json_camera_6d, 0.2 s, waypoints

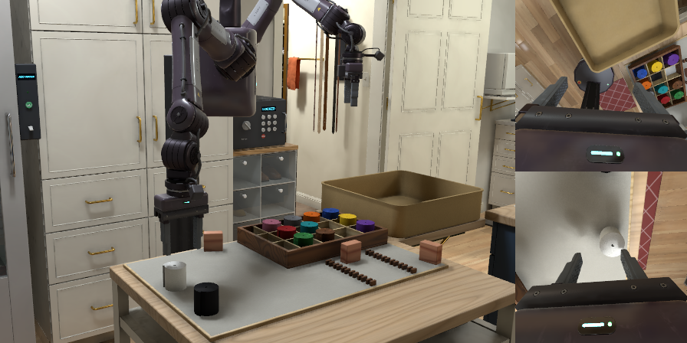R -168 166 1254, -1 98 22, -83 11 -55, 64. L 298 -226 1810, -1 98 21, 2 21 -98, 110. Base. Camera 523, 1 -98 -21
{"right": {"position": [-0.168, 0.166, 1.254], "rotation": [0.562, 0.185, -0.806, -0.827, 0.111, -0.551], "gripper": 0.064}, "left": {"position": [0.298, -0.226, 1.810], "rotation": [1.000, 0.009, 0.020, 0.018, 0.210, -0.978], "gripper": 0.110}, "base": [0.000, 0.000, 0.000]}

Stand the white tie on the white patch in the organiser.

{"right": {"position": [-0.182, 0.178, 1.238], "rotation": [0.560, 0.187, -0.807, -0.828, 0.106, -0.550], "gripper": 0.064}, "left": {"position": [0.298, -0.227, 1.810], "rotation": [1.000, 0.009, 0.020, 0.018, 0.209, -0.978], "gripper": 0.110}, "base": [0.000, 0.000, 0.000]}
